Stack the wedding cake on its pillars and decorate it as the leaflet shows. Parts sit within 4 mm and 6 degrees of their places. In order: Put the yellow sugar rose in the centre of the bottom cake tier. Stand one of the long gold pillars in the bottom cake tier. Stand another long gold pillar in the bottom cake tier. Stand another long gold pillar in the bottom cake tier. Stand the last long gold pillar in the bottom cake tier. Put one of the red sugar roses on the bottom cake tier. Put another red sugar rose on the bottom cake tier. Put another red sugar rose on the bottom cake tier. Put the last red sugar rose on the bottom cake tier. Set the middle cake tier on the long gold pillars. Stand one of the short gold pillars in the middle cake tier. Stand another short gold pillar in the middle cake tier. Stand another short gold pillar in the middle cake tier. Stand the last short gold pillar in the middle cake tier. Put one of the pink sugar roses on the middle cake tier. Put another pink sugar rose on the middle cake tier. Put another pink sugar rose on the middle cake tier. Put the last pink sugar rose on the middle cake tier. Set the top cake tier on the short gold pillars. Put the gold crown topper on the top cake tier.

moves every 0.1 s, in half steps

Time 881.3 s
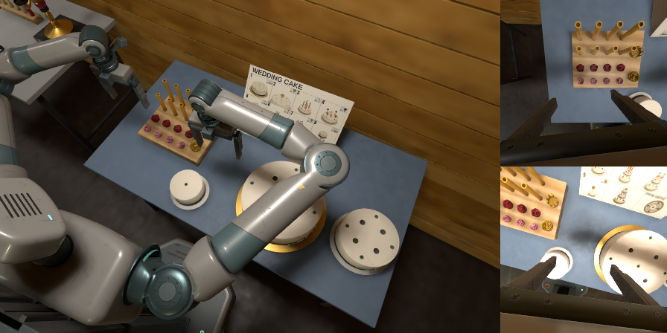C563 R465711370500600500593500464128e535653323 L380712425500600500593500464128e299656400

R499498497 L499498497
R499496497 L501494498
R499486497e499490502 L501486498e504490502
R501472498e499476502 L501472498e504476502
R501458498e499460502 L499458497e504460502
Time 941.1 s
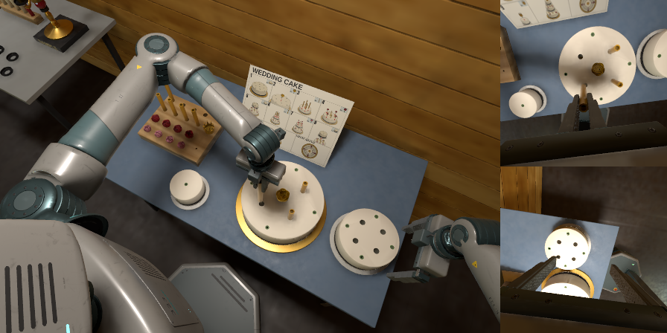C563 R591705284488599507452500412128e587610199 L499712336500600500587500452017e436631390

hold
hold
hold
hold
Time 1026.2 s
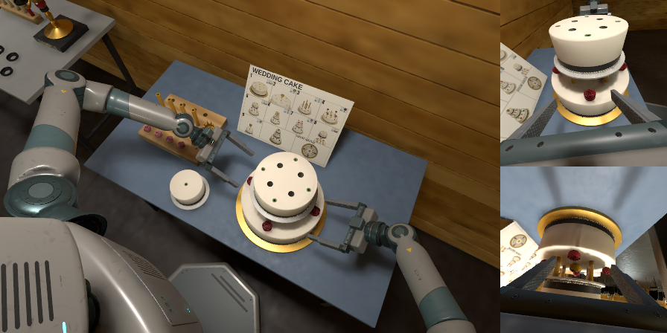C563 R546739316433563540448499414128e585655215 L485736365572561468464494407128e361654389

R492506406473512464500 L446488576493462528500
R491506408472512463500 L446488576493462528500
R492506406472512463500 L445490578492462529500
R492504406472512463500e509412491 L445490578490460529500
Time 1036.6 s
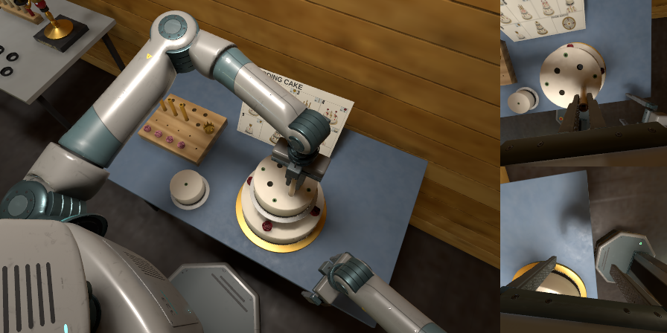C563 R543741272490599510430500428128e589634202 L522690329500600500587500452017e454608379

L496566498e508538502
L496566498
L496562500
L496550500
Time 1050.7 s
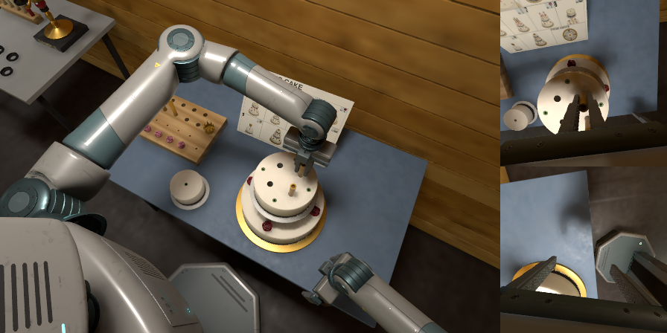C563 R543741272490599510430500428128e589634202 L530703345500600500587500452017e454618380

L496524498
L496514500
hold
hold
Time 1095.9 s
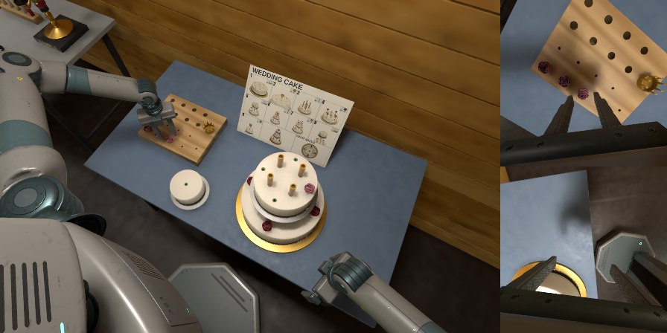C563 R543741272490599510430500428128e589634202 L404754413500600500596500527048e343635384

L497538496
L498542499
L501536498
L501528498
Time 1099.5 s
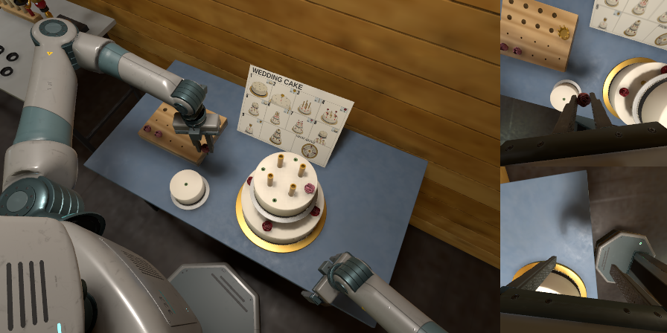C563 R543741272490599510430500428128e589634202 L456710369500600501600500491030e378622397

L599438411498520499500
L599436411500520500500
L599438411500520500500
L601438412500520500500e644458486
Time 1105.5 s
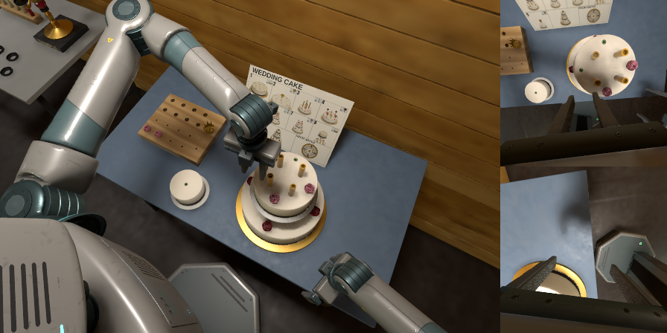C563 R543741272490599510430500428128e589634202 L492687338500600500591500459043e427607392

L398560578500480500500
L398564578500480500500e372544527
L398564578501480503500
L398564581502480501500
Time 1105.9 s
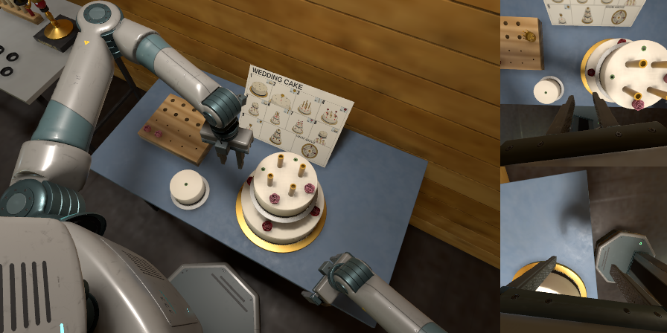C563 R543741272490599510430500428128e589634202 L476697351501600500595499469043e405614397

L399564579502480501500
L399566579500480500505
L398564578500482500500
L398564578500480500500e374532483
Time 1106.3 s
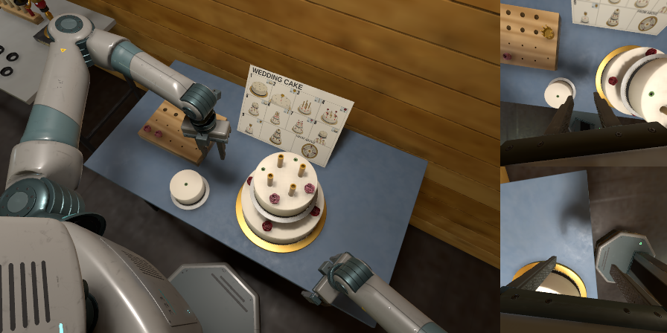C563 R543741272490599510430500428128e589634202 L460708365500600500598499480048e383622397

L399564579502480501500
L399564579502480501500
L399566579502480501500
L399564579502480501500
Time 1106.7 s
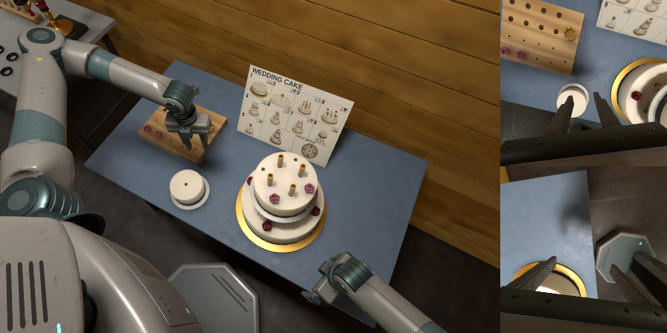C563 R543741272490599510430500428128e589633202 L443719378500600500600500491048e363627393

L399564579502480501500
L399564579502480501500
L399564579500480500500
L399564579500480500500
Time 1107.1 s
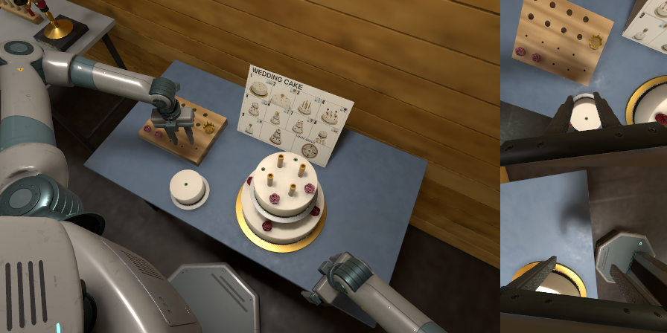C563 R543741272490599510430500428128e589633202 L427730391500600500600500502048e348631387

L399564579502480501500
L399564579502480501500
L399562579503480499500e465502480
L401562580503480499500e474502485
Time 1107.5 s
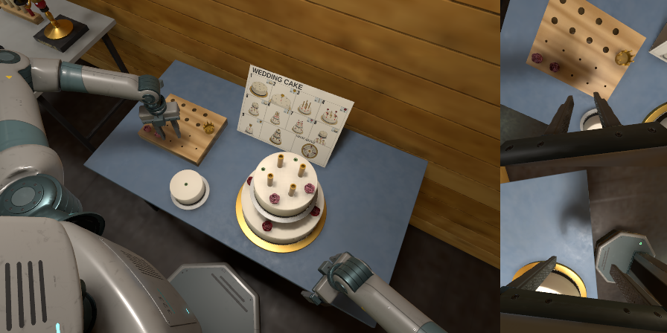C563 R543741272490599510430500428128e589633202 L411741404500600499599500514048e340632382

L402562578503480499500
L406560576502482501500
L416552565502484501500
L434540552502488501500
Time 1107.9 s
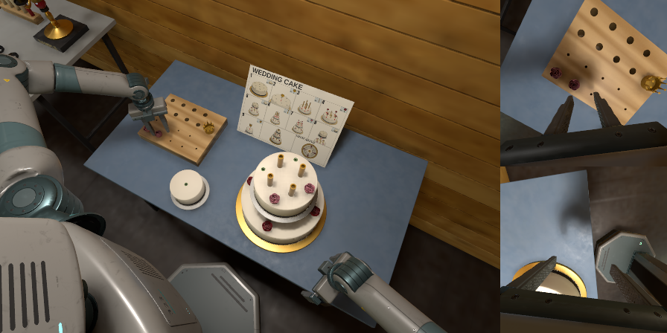C563 R543741272490599510430500428128e589634202 L396751417500600500597500524048e337634381

L457524532502492501500
hold
hold
hold
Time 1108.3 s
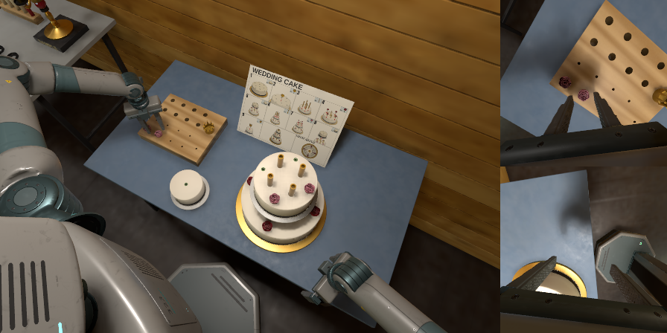C563 R543741272490599510430500428128e589634202 L390754421500600500596500528048e337634380

hold
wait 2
L503496495
hold
L503496495
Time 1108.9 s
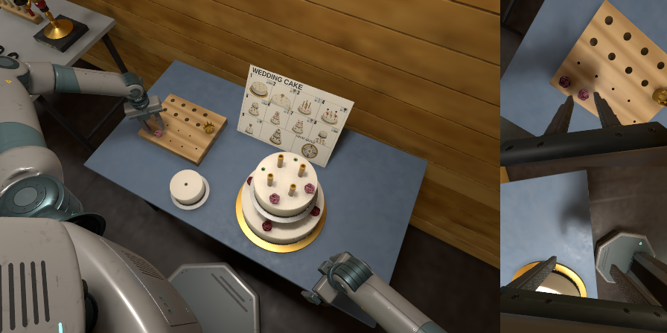C563 R543741272490599510430500428128e589634202 L391754421500600500596500527048e337634380

hold
hold
L499510497
L499524497
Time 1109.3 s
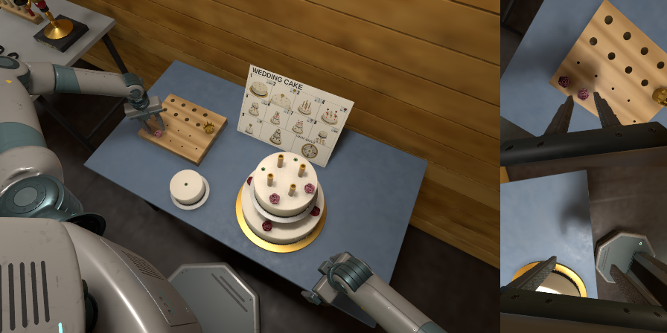C563 R543741272490599510430500428128e589634202 L391755421500600500596500528048e337634381

L499536497
L499542497
L501536498
L499528497
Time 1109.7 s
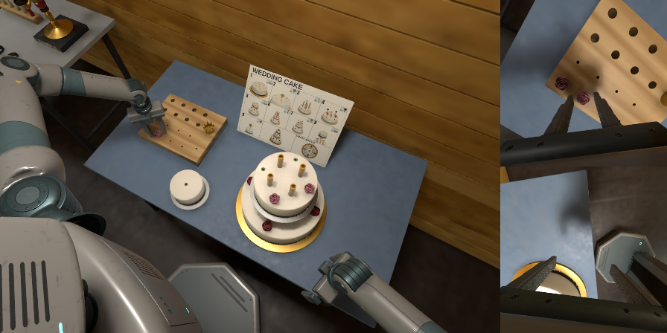C563 R543741272490599510430500428128e589634202 L391762421500600500596500528048e340637382

L499516497
L500510496
hold
L501500498
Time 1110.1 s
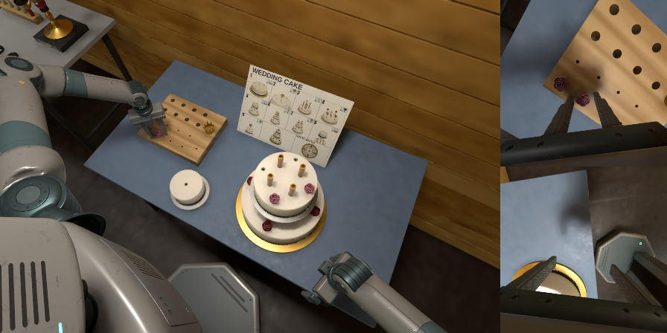C563 R543741272490599510430500428128e589634202 L391764421500600500596500527048e341638383

hold
L499496497500500500479
L499498497
hold
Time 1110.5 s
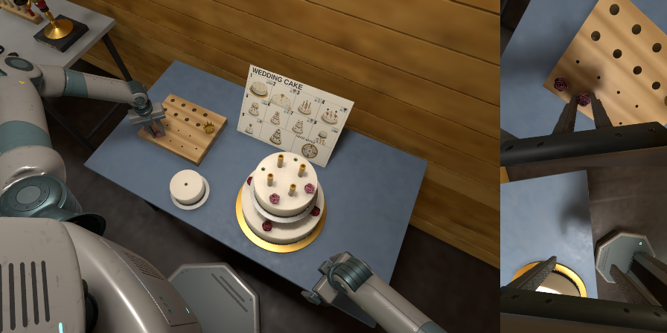C563 R543741272490599510430500428128e589634202 L390764421500600500596500528030e341638383

hold
hold
L501498498500500500496
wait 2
L501470498
L501438498
L504398496
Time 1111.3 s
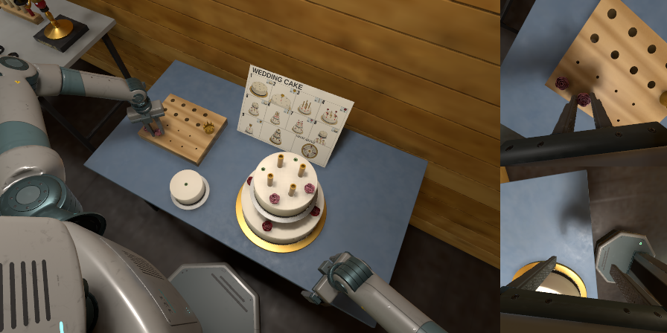C563 R543741272490599510430500428128e589634202 L391761421500600500596500528030e339637382

L514376489
L540374478500506500500
L572388465500512500500e496472500
L600410454500516500500
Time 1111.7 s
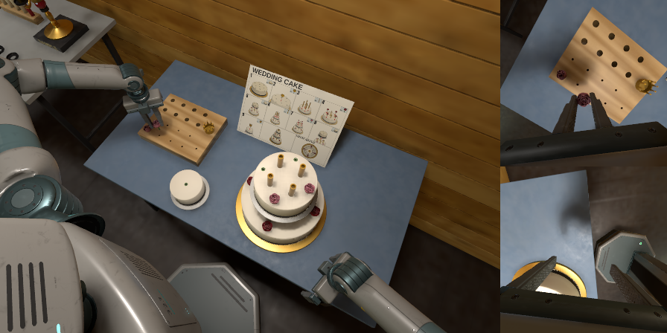C563 R543741272490599510430500428128e589634202 L398739417500600501597500524030e333632378

L617428445500518500500
L624442442500520500500
L626446438498520499500
L626446438498520499500
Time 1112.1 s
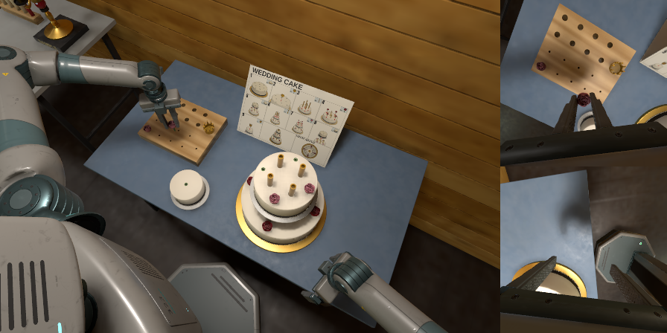C563 R543741272490599510430500428128e589634202 L418730408500600501599500513030e341630383

L626446438498520499500e590484548
L627446439500522500500
L627446439500522500500
L627446439500522500500
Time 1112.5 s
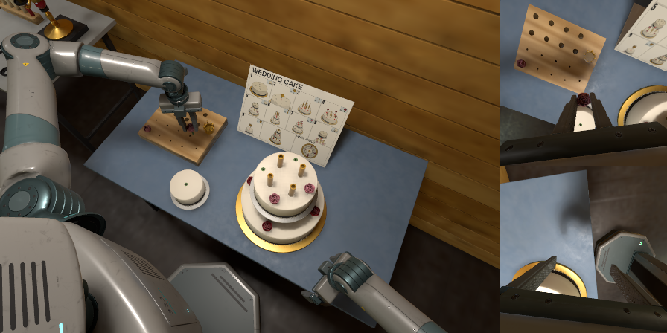C563 R543741272490599510430500428128e589634202 L439721399500600500600500501030e356627391

L627446439500520500500
L627446439500520500500
L627446439500520500500e630474528
L627448439498520499500e630472521
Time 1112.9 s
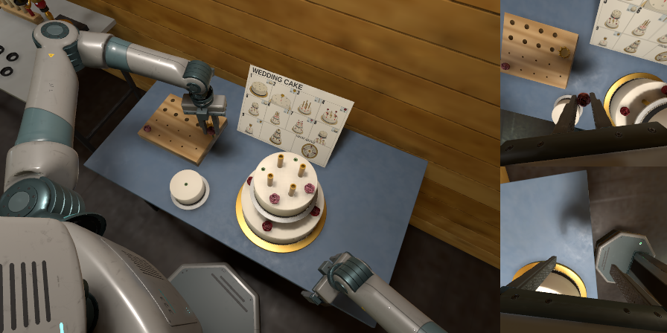C563 R543741272490599510430500428128e589634202 L460713389500600500599501490030e375624396

L627446439498522499500e634470514
L626446441498522499500e633470507
L625446440501522498500
L625446440501520498500
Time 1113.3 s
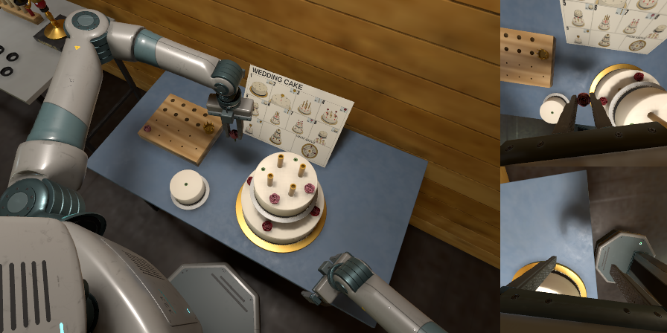C563 R543741272490599510430500428128e589634202 L480704380500600500597500478030e397619398

L627446439501520498500
L626448441500520500500
L627448439500520500500e633472471
L625448440501520498500
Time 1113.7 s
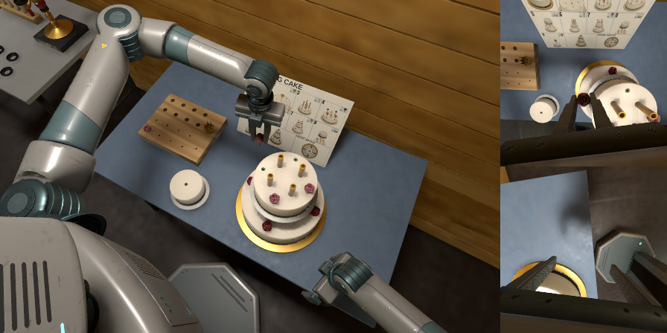C563 R543741272490599510430500428128e589634202 L501696370499600500594501467030e419615395

L625446440501520498500
L625450440501522498500
L621460443499520497500
L592492455499518497500
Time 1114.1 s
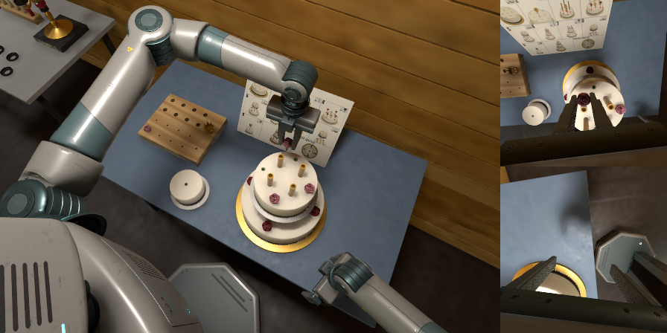C563 R543741272490599510430500428128e589634202 L522689360500600500590500456030e439611388

L560524470501514498500e565516470
L528532485
hold
hold
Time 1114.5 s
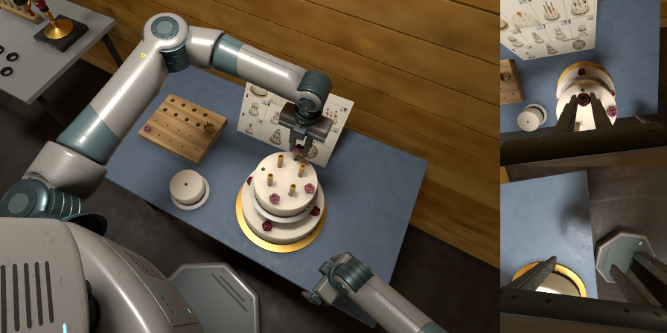C563 R543741272490599510430500428128e589634202 L528693358500600501588500452030e447613384

hold
hold
hold
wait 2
L494498504
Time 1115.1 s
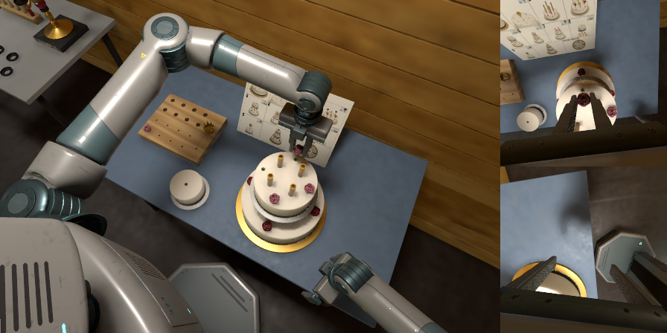C563 R543741272490599510430500428128e589634202 L528693358500600501588500452030e447613384

hold
hold
hold
hold
L497510501
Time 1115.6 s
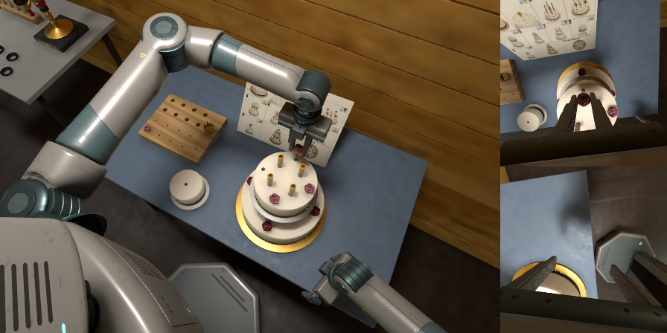C563 R543741272490599510430500428128e589634202 L527693358500600501588500452030e447613384

L496520503
L496526503
L496524503
L496520500
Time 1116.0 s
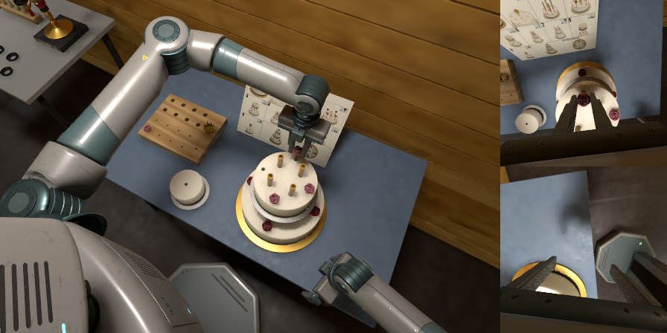C563 R543741272490599510430500428128e589634202 L527697359500600500588500452030e447616384

L496518500
L496520498
L496522498
L498530499
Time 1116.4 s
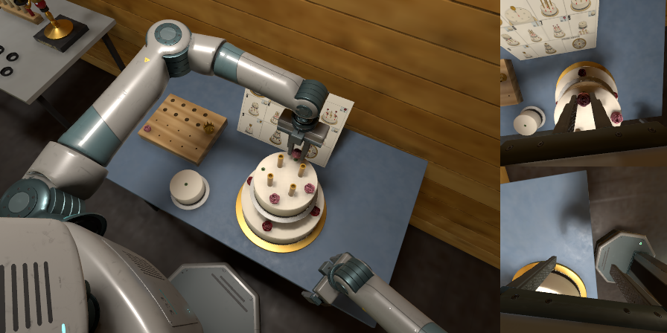C563 R543741272490599510430500428128e589634202 L527701358500600501588500452030e447618384

L497534501
L497534501
L497530501
L496522498
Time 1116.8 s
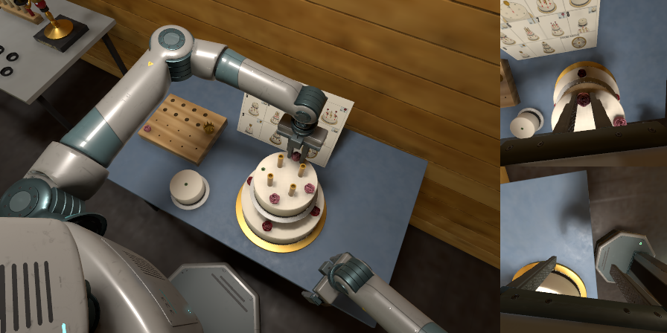C563 R543741272490599510430500428128e589634202 L527706359500600500588500452030e448621385

L496514500
hold
hold
L498500499500500500513
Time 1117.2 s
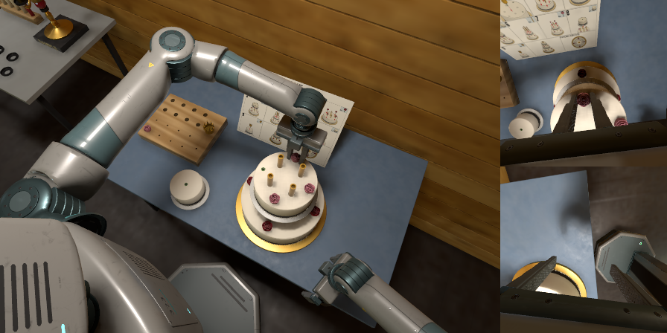C563 R543741272490599510430500428128e589634202 L527708358500600501588500452032e448622385

L498500499
hold
hold
L496492500
L496470500
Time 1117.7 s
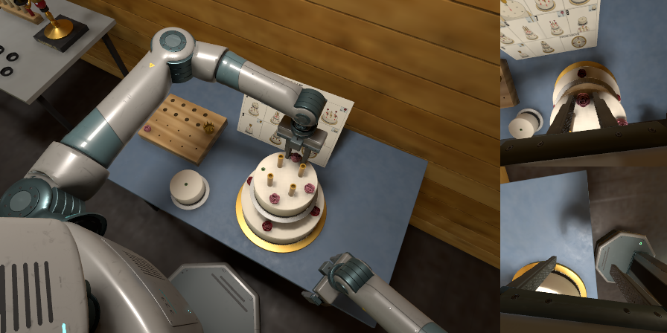C563 R543741272490599510430500428128e589634202 L527708358500600501588500452043e448622384

L493440501e496464500
L480408508e481446506
L461394516e461438514
L428418531498498499500e432454528
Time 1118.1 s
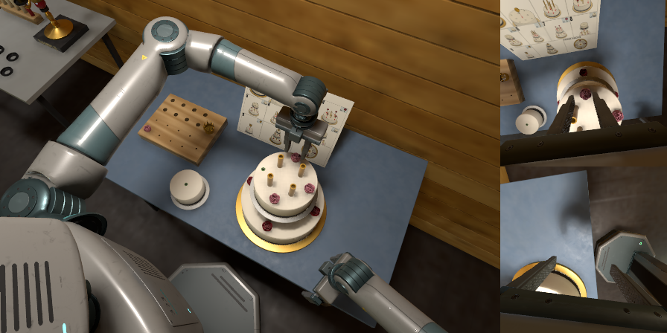C563 R543741272490599510430500428128e589634202 L525696360500600501588500452043e445615386

L400458543497496501500e404474539
L380504556499494502500e388502544
L374532557499494502500e382520543
L373550557500494500500e380530538
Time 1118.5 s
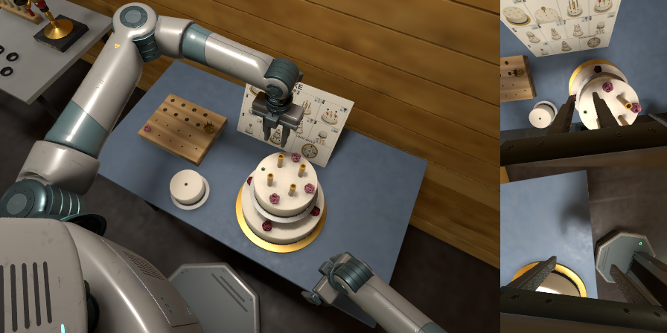C563 R543741272490599510430500428128e589634202 L508693368500600500589500454043e427612392

L374556555500494500500
L374558555500494500500
L375556556499494502500
L375556556499494502500
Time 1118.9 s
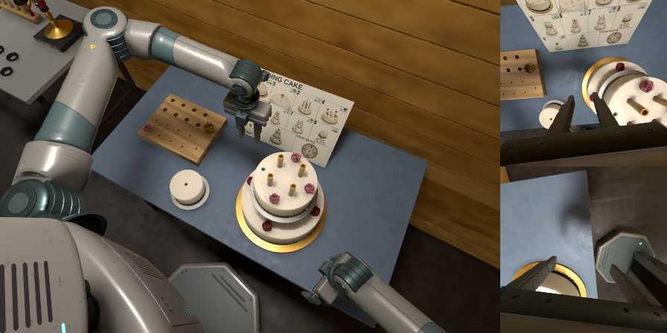C563 R543741272490599510430500428128e589634202 L488702377501600500590499457043e407618397

L374556555499494502500e383530506
L374556555500494500500e379526499
L375556556500494500505
L374558553502494501500
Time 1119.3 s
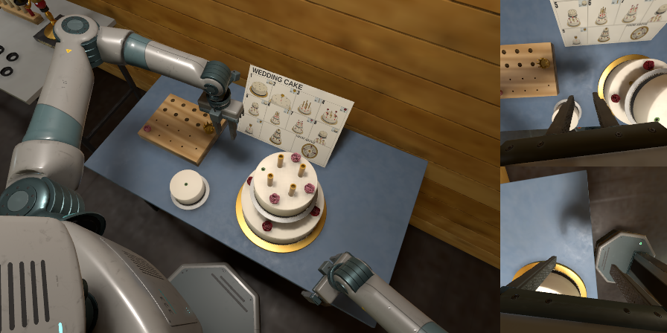C563 R543741272490599510430500428128e589633202 L468712386500600500592499460048e386623398

L376556554502494501500
L376556554502494501500
L375556556500492500500
L375556556500492500500
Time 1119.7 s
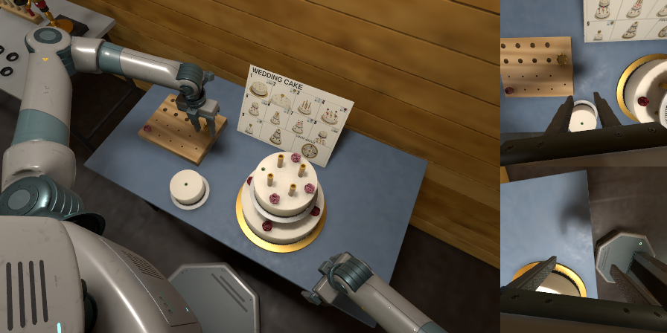C563 R543741272490599510430500428128e589633202 L448721395500600500593500463048e366628394

L375556556e404514467
L376556554500494500500e416512466
L378554555502494501500
L378554555502492501500
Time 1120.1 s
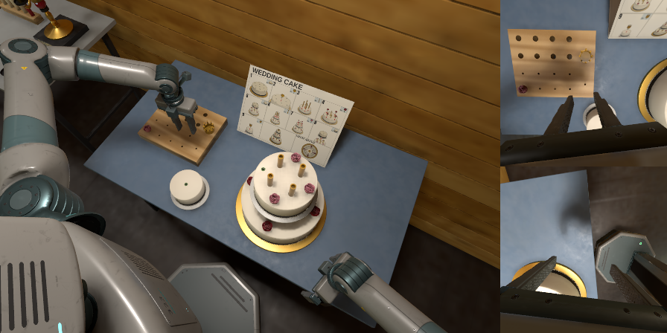C563 R543741272490599510430500428128e589634202 L428731405501600500594499467048e351630388

L375554556502494501500
L375556556500494500500
L375556556500494500500
L376556554502494501500
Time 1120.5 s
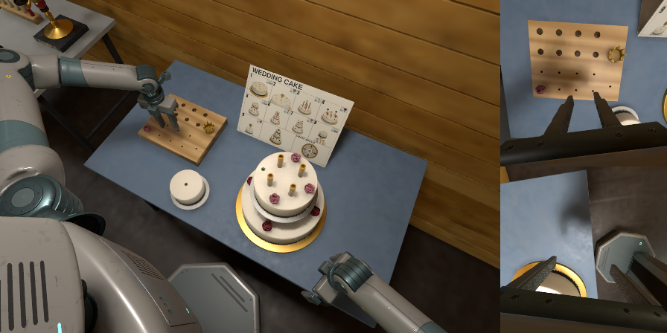C563 R543741272490599510430500428128e589634202 L408740414501600499595499470048e340632382

L376556554502494501500
L378554555502494501500
L381552554502492501500
L396544546
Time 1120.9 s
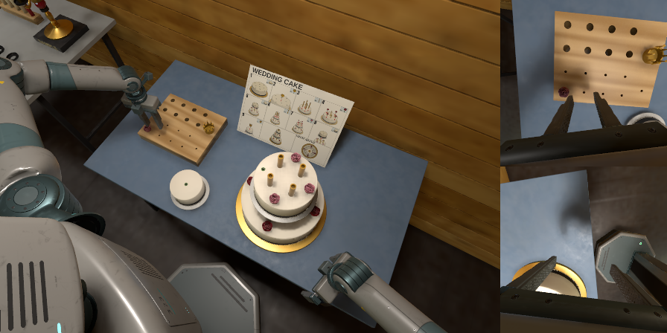C563 R543741272490599510430500428128e589634202 L388750424501600499596499474048e334634379

L417534536502496501500e496500498
L449520521
hold
L492500503
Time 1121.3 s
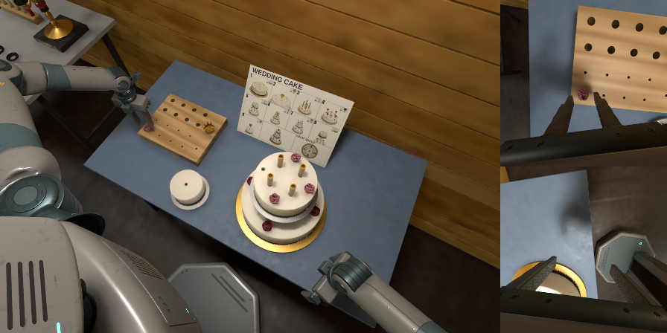C563 R543741272490599510430500428128e589634202 L377754428501600500597499475048e333634378

hold
hold
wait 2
L502498496
L504496496
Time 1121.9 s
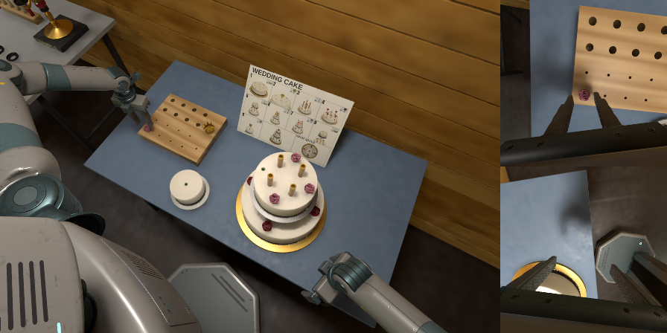C563 R543741272490599510430500428128e589634202 L377755429500600500597500475048e333634378

L505496494
hold
hold
hold
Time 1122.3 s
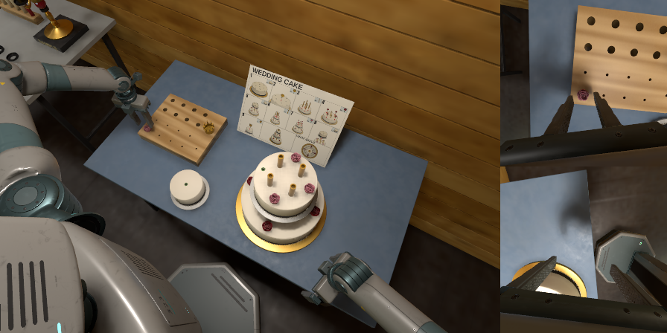C563 R543741272490599510430500428128e589634202 L378754428500600500597500475048e333634378

L497510496
L496522496
L496536494
L498540495
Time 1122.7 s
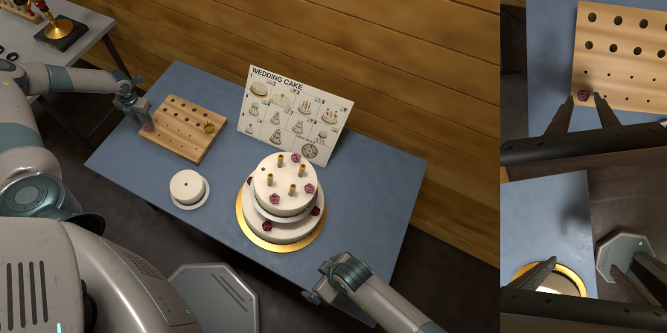C563 R543741272490599510430500428128e589634202 L377758428500600500597500475048e334635379

L499536497
L499528497
L501516498
L499508497
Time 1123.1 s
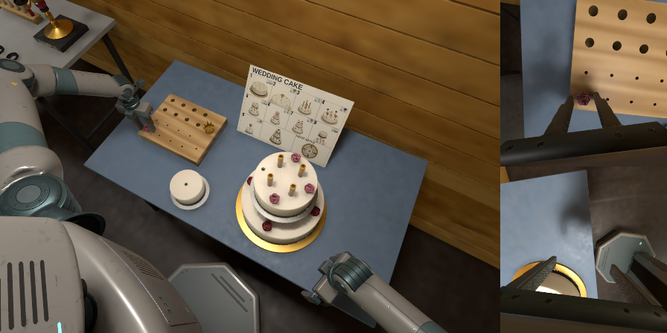C563 R543741272490599510430500428128e589634202 L377763428500600500597500475048e337637380

hold
hold
L501498498
L501498498500498500480
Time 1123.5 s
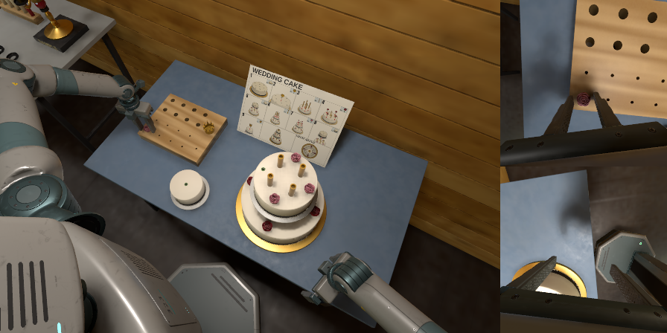C563 R543741272490599510430500428128e589634202 L377764428500600500597500475048e337637381

hold
hold
L501498498500500500496
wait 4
L499470497
